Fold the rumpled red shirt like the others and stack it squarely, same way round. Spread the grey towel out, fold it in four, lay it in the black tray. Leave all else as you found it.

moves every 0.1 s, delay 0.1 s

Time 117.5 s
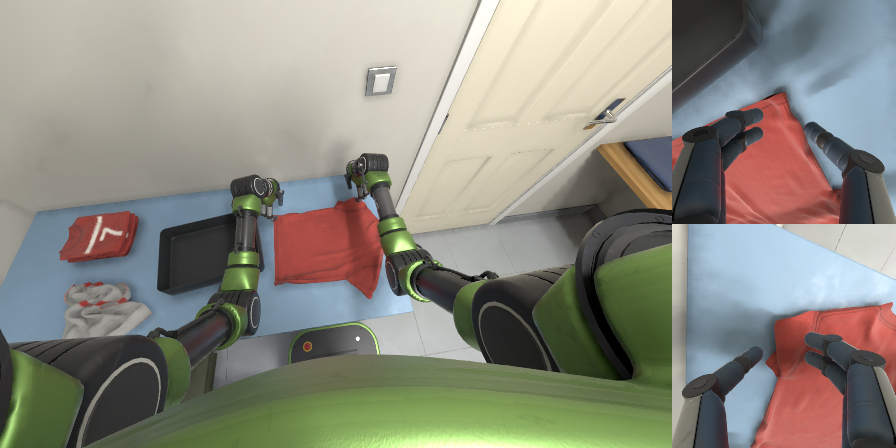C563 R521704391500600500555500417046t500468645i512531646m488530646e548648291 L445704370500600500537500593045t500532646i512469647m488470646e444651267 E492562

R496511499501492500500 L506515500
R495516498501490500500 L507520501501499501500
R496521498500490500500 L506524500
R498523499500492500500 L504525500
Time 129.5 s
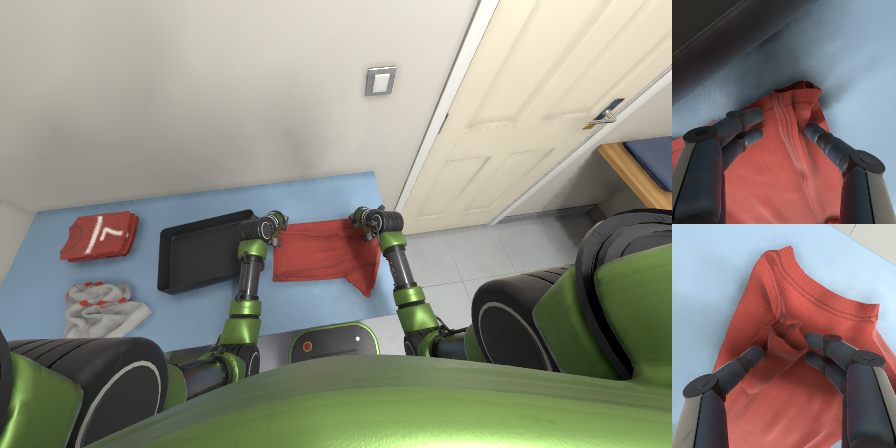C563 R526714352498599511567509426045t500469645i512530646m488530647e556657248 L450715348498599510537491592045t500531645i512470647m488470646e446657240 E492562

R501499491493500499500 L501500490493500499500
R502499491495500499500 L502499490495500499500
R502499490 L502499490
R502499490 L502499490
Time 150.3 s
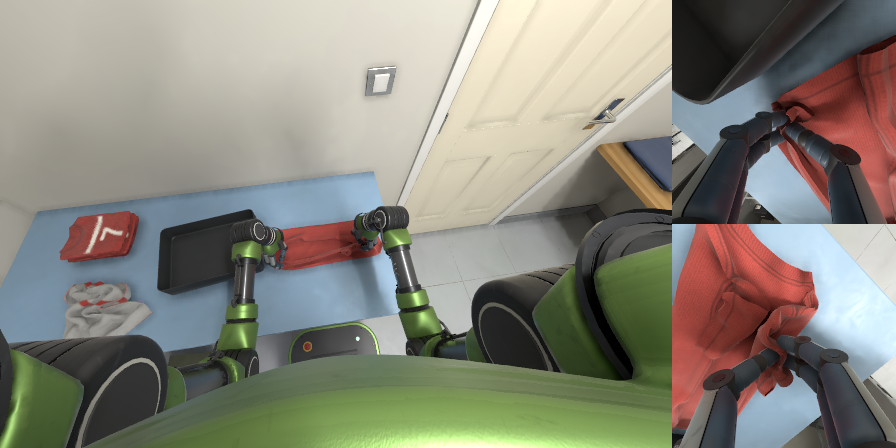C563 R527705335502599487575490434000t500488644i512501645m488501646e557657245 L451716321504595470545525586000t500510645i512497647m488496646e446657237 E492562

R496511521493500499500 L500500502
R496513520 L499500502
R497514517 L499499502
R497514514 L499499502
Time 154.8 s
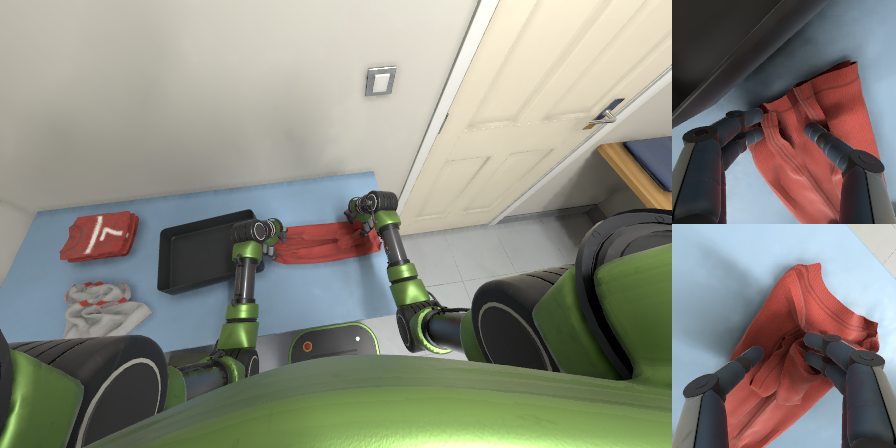C563 R523712357501600497575497434044t500469645i512530646m488530646e553656262 L449716337500600496545504589045t500531646i512469647m488470647e446657237 E492562

hold
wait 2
R500494500 L501494500
R501488502501499500500 L501488500501501500500
R502479503502499501500 L501478501502502500500
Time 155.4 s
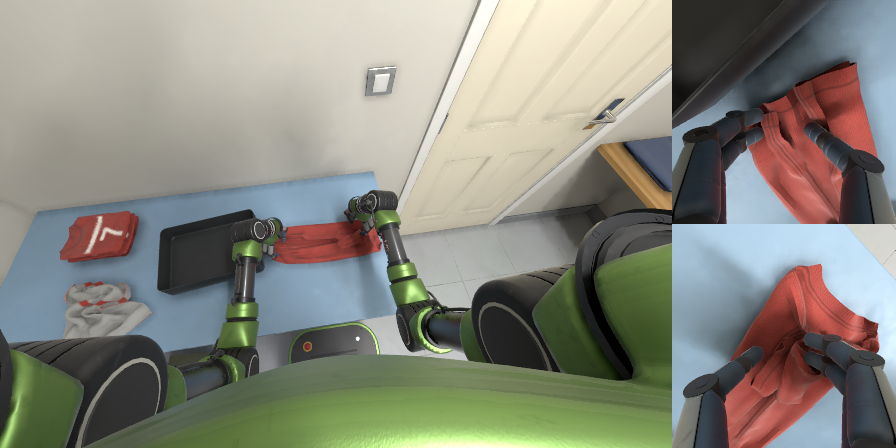C563 R523712357501600497575497434044t500469645i512530646m488530646e553656262 L449715337500600496545503589045t500531646i512470647m488470647e446657237 E492562

R504473504502497501500 L500471502503503500500
R507468504502494501500 L499465503503506500500
R511466504502490501500 L498462503502509500500
R516467503502486500500 L497462503502512500500
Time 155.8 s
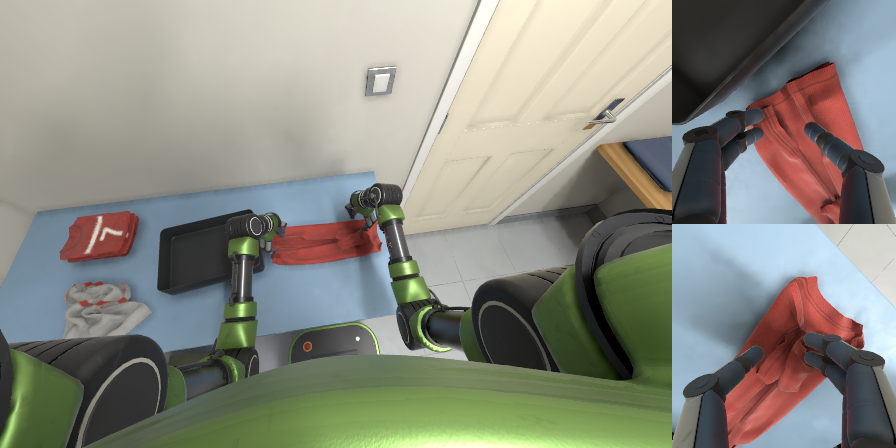C563 R524703359500600499578499437044t500469645i512530646m488530646e554656263 L449706338500600499548501587045t500531646i512470647m488470647e446657237 E492562

R520469501501483500500 L496464503501514500500
R526472500500482500500 L494468503500515500500
R530475498500482500500 L492471502500515500500
R535478496500482500500 L490475501500515500500
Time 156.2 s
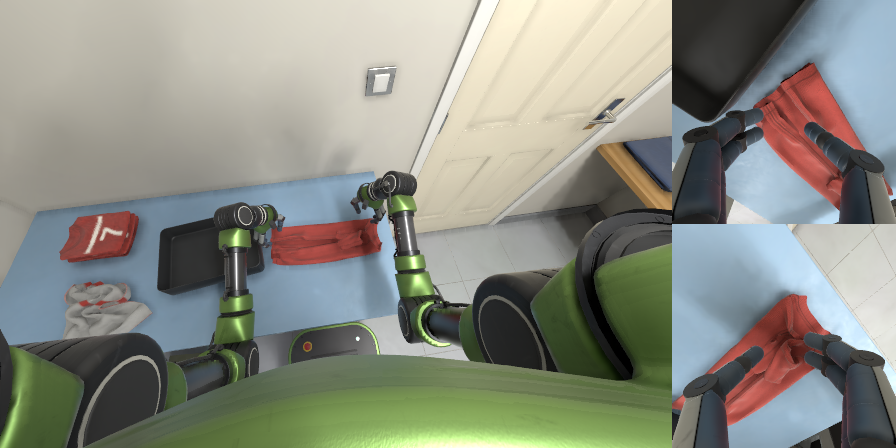C563 R532692359500600500589501455044t500469645i512530646m488530646e555656267 L447694340500600500563500578045t500531646i512470647m488470647e446657242 E492562

R537482494500482500500 L489478500500515500500
R537486493499483500500 L489484499499514500500
R535490493499485500500 L489488500500512500500
R529495493499488499500 L491494499500509500500
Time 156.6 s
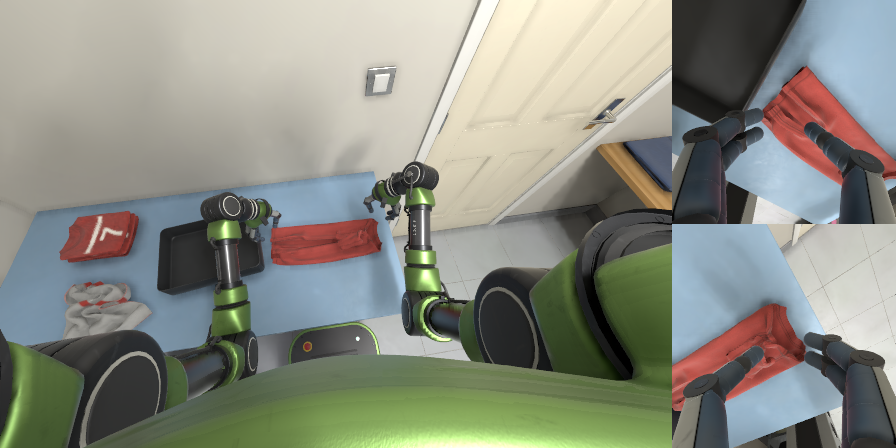C563 R544687358499600500596501472044t500469645i512530646m488530646e557655269 L443688340500600500574500567045t500531646i512470647m488470647e445656246 E492562

R523497494500492499500 L493496499500506500500
R514499496500495499500
R507499497 L498499499499502500500
hold
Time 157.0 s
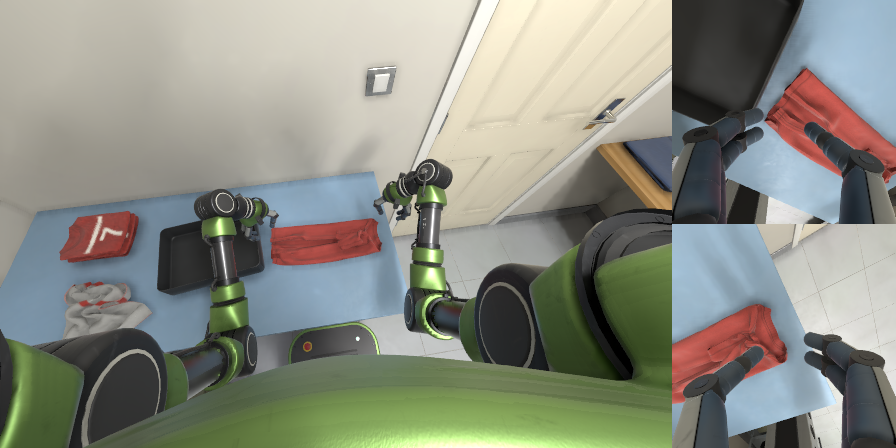C563 R550687356500600500598500480044t500469645i512530646m488530646e558655270 L442687340500600500578500563045t500531646i512470647m488470647e444656247 E492562

hold
hold
R494499498t500504500i500496500m500496500 L497499498
R487499497500499500500t500505500i500495500 L493498496501499500500
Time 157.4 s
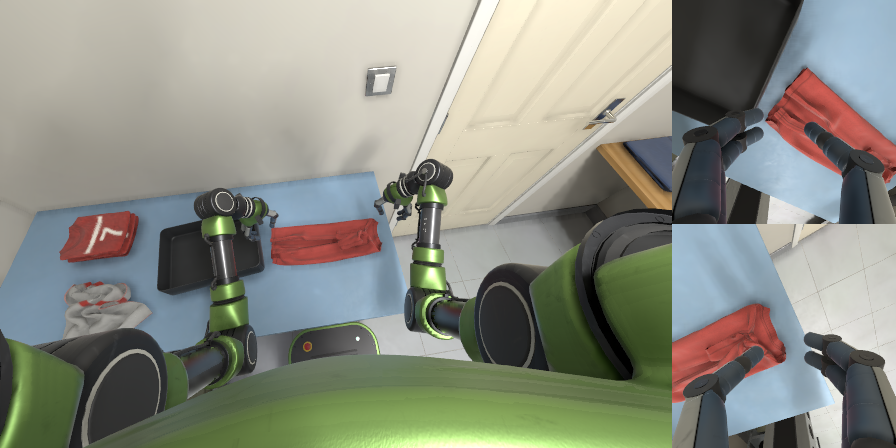C563 R550687356500600500598500480043t500470645i512529646m488529646e558655270 L441687340500600500578500562045t500531646i512470647m488470647e444656248 E492562

R477499496500498500500t500505500m500495500 L487497494
R469500495500496500500t500501500i500499500m500499500 L483497492500498500500
R459501494500495500500t500507498i500495499m500495499 L478497490500498500500
R452501493500495500500t500502500i500497500m500498500 L475496489500497500500
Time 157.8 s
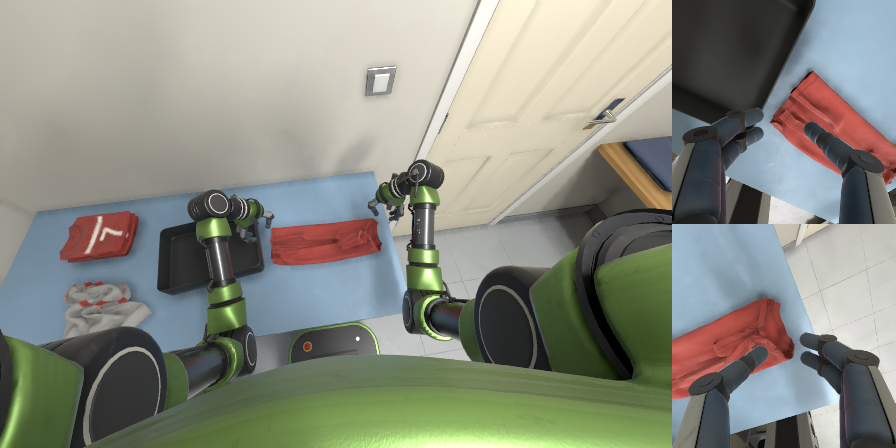C563 R541687355500600500599500483033t500475645i512525646m488525646e556655269 L437686338500600500577500564045t500531646i512470647m488470647e443656247 E492562

R447502492500495501500t500507498i500494499m500495499 L473496489500497500500
R445502491500494501500t500499501i500500501m500500501 L473496489500497500500
R444503490500494501500 L474496489500497500500
R444503490500494501500 L475496490
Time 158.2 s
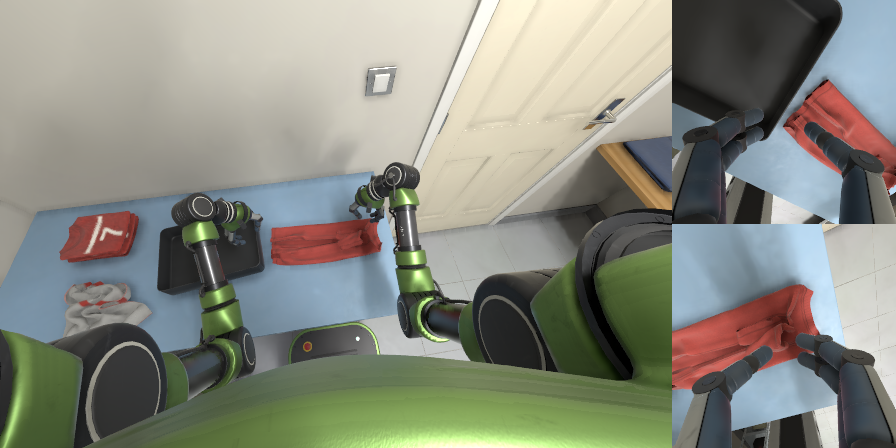C563 R524688353500600500599500490028t500477645i512522647m488523647e553655268 L428685335500600500575499566045t500531646i512470647m488470647e443656246 E492562

R444503490500494501500i500501500 L477497490500497500500
R444503491500494501500 L479498491
R444503490500494501500 L480499491500497500500
R445504490500494500500 L482499492500497501500
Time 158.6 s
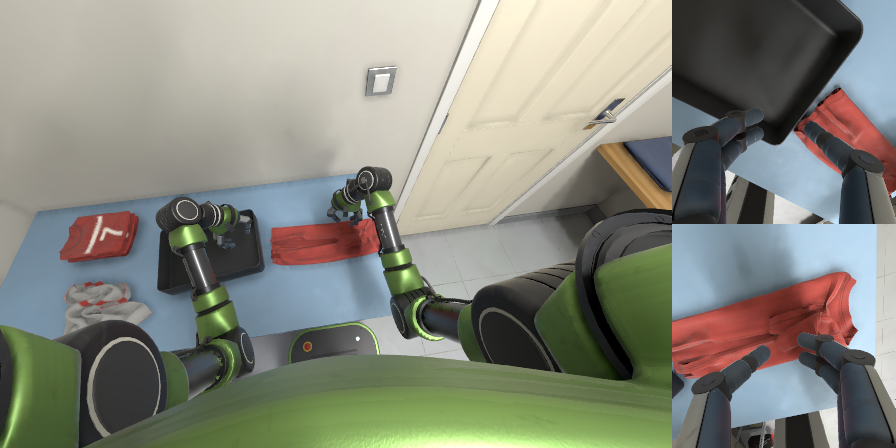C563 R506689350500600499600500496030t500476645i512523647m488523647e550655270 L421685332501600500573499568045t500531646i512470647m488470647e442656245 E492562

R445504490500494500500 L483499492500497501500
R445504489500494500500 L485499492500497501500
R445504489500495501500 L486499492500497500500
R445505489501495501500 L487499492500497500500
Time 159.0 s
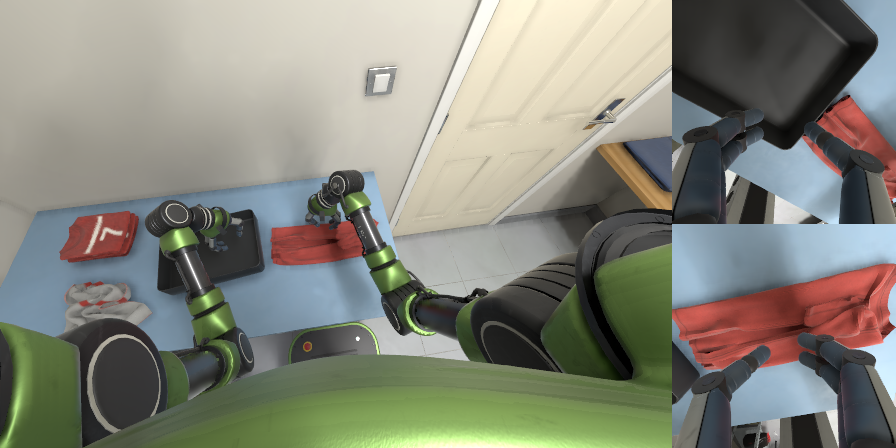C563 R488691347501600499600499503030t500476645i512523647m488523647e545654273 L416685330500600501571500571045t500531646i512470647m488470647e442656245 E492562

R446506488501495501500 L488499491500497500500
R445507488501494501500 L489500491500497500500
R446509488500494501500 L489500491500497500500
R447511489500494501500 L489500490500497500500
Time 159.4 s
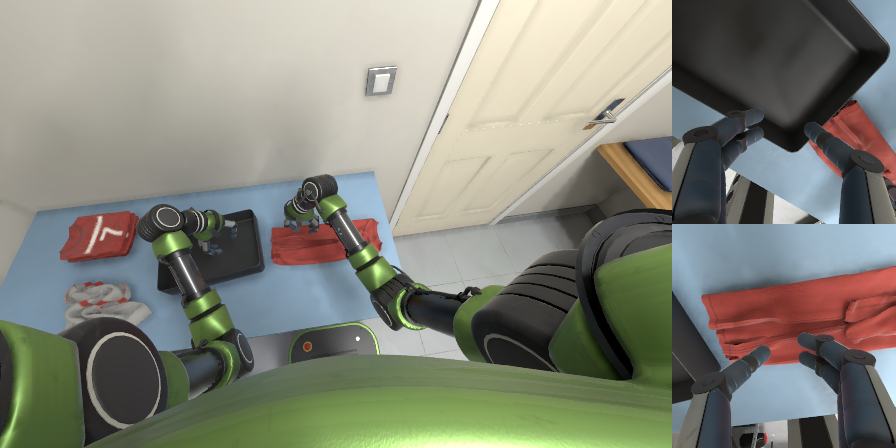C563 R470693343501600500600499509030t500476645i512523647m488523647e538652276 L412685327500600501568499573045t500531646i512470647m488470647e442657244 E492562

R449517490500495501500 L488499490
R453522491500496501500 L489499489500498500500
R462527492 L491499489
R472529493 L494499490
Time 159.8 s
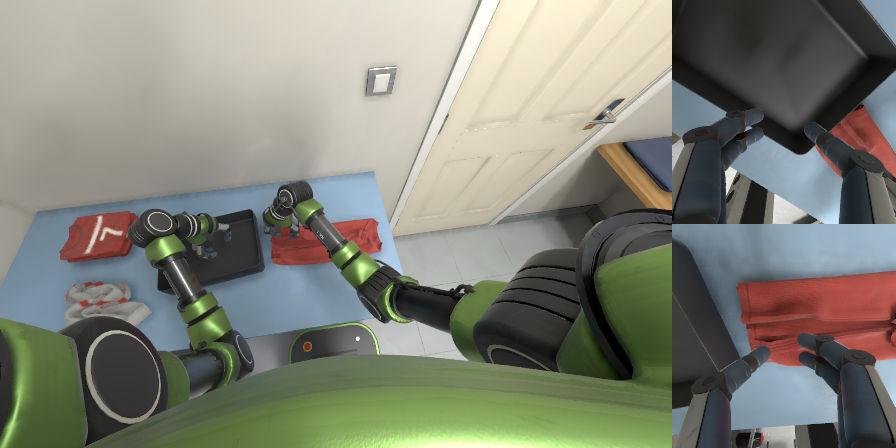C563 R454700340500600500599500514030t500476645i512523647m488523647e530649279 L408685324501600501566499575045t500531646i512470647m488470647e442657243 E492562

R482526495 L496499492
R489520497 L498499494
R494512498
R498506498 L500499498
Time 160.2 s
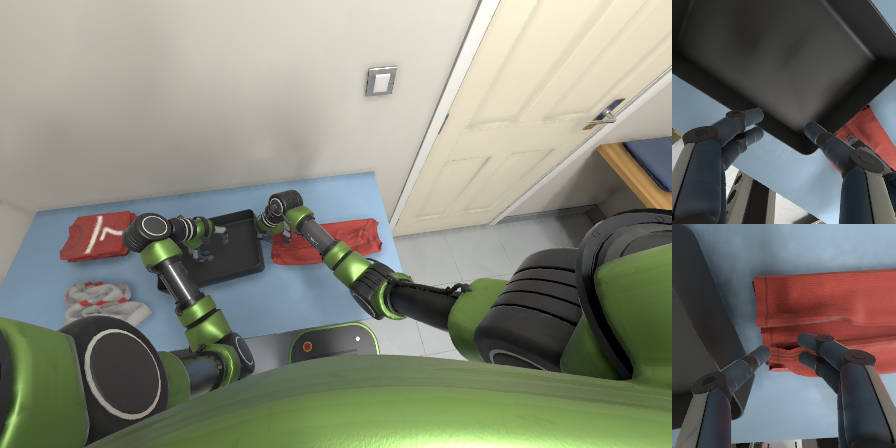C563 R449707339500600499599500514030t500476645i512523647m488523647e527648280 L407685322501600501566499575045t500531646i512470647m488470647e442657242 E492562

hold
R501500499
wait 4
R502499499 L502499499
hold
hold
L502498499
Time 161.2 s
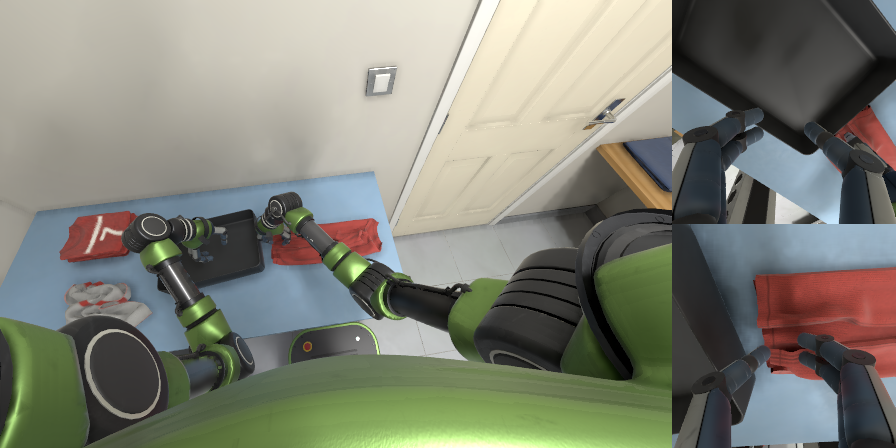C563 R449708339500600500599500514030t500476645i512523647m488523647e527648280 L407685322501600501566499575045t500531646i512470647m488470647e442657242 E492562

hold
hold
hold
R501502499
R500505499500499500500
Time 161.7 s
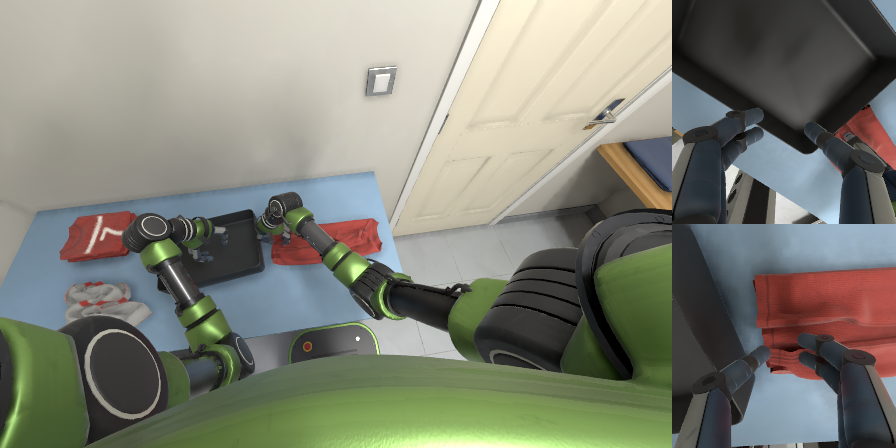C563 R449708339500600500599500514030t500476645i512523647m488523647e527648280 L407684322501600501566499575045t500531646i512470647m488470647e442657242 E492562

R500510499
R499513499
R499516499
R498516499501500500500
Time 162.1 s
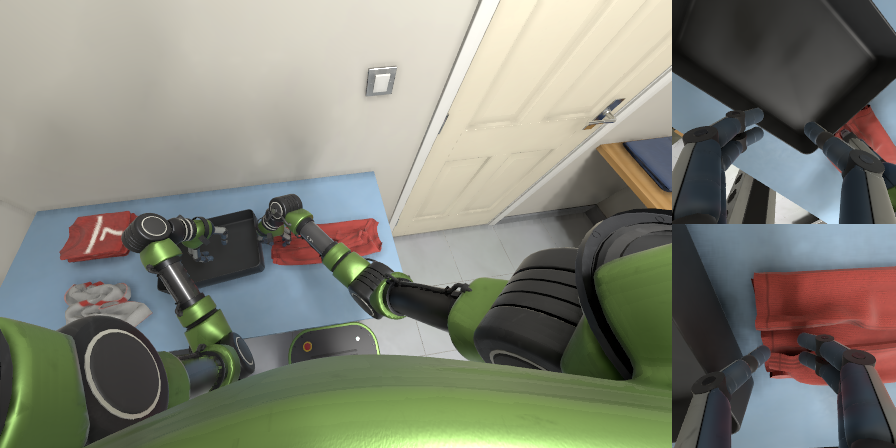C563 R448711339500600499599500515030t500476645i512523647m488523647e527647281 L407684322501600501566499575045t500531646i512470647m488470647e442657242 E492562

R498514499
R499511499
hold
hold
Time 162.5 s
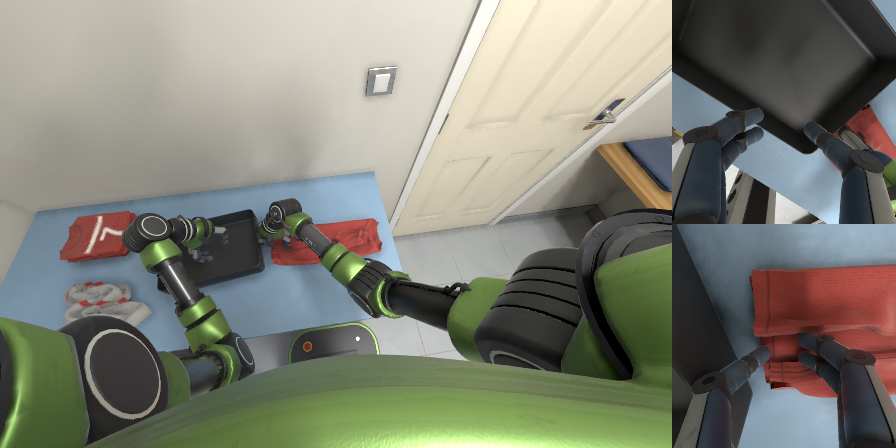C563 R448716339500600500599500515030t500476645i512523647m488523647e526647281 L407684322501600501566499575045t500531646i512470647m488470647e442657242 E492562

hold
R501500499
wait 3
R501501499
R501502499
R501503499
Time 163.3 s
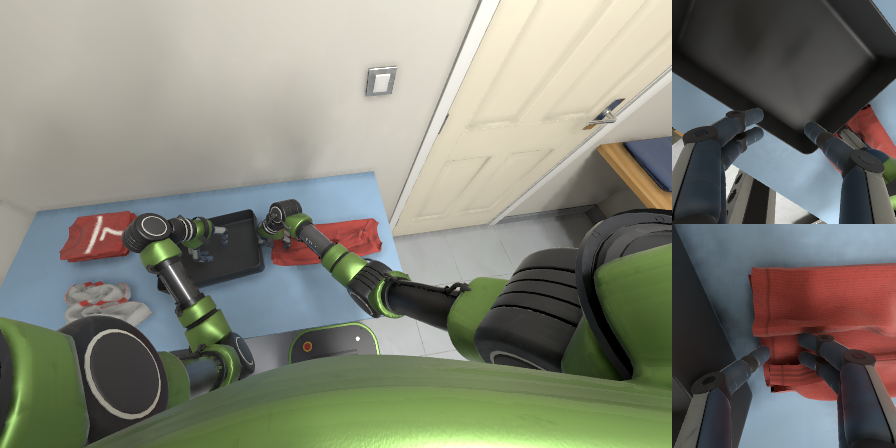C563 R448717339500600500599500515030t500476645i512523647m488523647e526647281 L407684322501600501566499575045t500531646i512470647m488470647e442657242 E492562

R501503499
R501503499
R501503499
R501504499
